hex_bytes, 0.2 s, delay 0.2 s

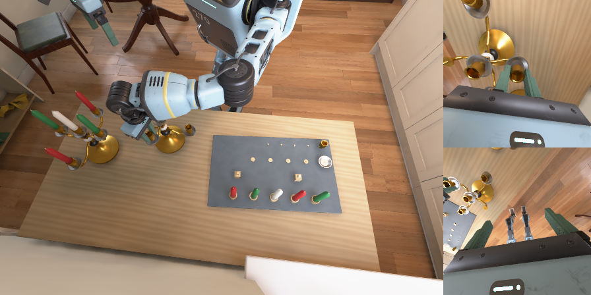R -392 433 612, 0 100 0, -72 0 69, 110. L -277 648 351, 1 100 -1, -39 0 -92, 28. Base. Camera 837, -2 91 42, 100 3 0

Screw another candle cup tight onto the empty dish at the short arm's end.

8008008008008008000007F87FE806800800800D7D800800800
